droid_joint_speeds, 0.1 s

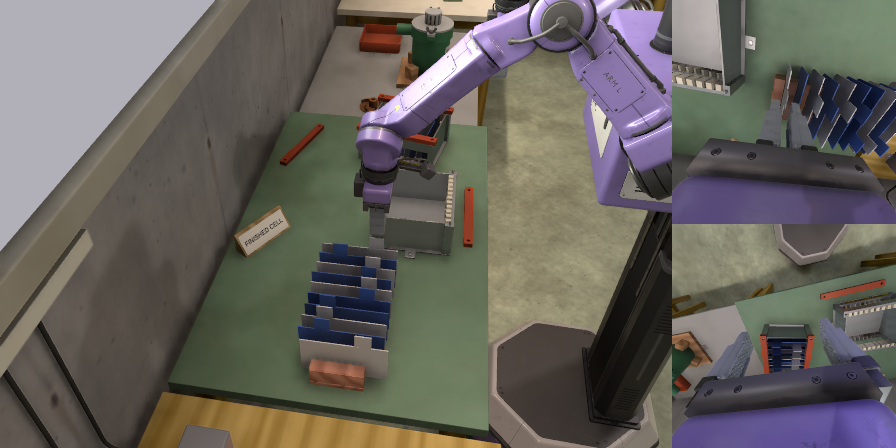R joints 135 76 70 139 73 121 -159, 320 -240 292, 0 0 -100, 0 100 0, 94. L joints 140 -11 -5 97 31 -52 7, 529 226 155, 0 0 -100, -4 100 0, 14. Torso joints 766. Base. Camera 406 1103 944, 17 -73 -66, -98 -21 -2

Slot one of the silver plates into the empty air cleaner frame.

[0.00, 0.00, 0.00, -0.01, 0.00, 0.00, -0.01, 0.00, -0.16, 0.01, -0.01, -0.03, -0.02, 0.14, -0.06, 0.86, 0.000, 0.000, 0.000, 0.00]
